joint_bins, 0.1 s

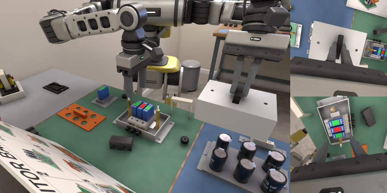R joints 85 8 -80 90 -95 100 10, 410 32 134, 0 0 -100, 95 -33 0, 60. L joints 85 67 -69 108 -96 82 21, 490 298 205, 40 -13 -91, -32 -95 0, 13. Torso joints 387. Base. Camera 863 171 408, -82 -20 -54, -22 97 -2

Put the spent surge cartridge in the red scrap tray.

127 126 126 125 126 126 126 139 128 128 128 128 128 128 128 0 128 128 128 128
